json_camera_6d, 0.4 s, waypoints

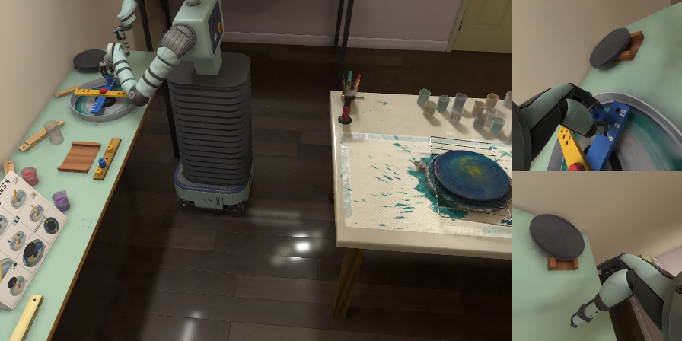R -706 -682 2398, 0 71 70, -60 -56 57, 81, tips 13 -10 103, 18 89 104, 3 90 105. L -751 -483 2307, -1 71 71, 88 34 -32, 20, tips 13 -23 105, 18 -55 105, 4 -56 105. Base. Camera 1376, 0 -71 -71
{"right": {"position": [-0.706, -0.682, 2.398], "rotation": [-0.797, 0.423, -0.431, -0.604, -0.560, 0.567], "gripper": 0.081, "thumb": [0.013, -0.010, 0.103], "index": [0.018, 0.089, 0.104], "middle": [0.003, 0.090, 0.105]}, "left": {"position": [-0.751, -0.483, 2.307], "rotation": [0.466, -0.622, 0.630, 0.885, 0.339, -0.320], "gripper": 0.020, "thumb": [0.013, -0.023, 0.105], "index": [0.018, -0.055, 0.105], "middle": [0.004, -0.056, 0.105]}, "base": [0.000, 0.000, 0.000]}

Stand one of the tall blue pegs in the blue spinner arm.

{"right": {"position": [-0.706, -0.682, 2.398], "rotation": [-0.797, 0.423, -0.430, -0.604, -0.561, 0.567], "gripper": 0.081, "thumb": [0.013, -0.010, 0.103], "index": [0.018, 0.089, 0.104], "middle": [0.003, 0.090, 0.105]}, "left": {"position": [-0.751, -0.479, 2.310], "rotation": [0.466, -0.621, 0.631, 0.885, 0.339, -0.320], "gripper": 0.005, "thumb": [0.016, -0.045, 0.097], "index": [0.017, -0.041, 0.100], "middle": [0.004, -0.048, 0.102]}, "base": [0.000, 0.000, 0.000]}
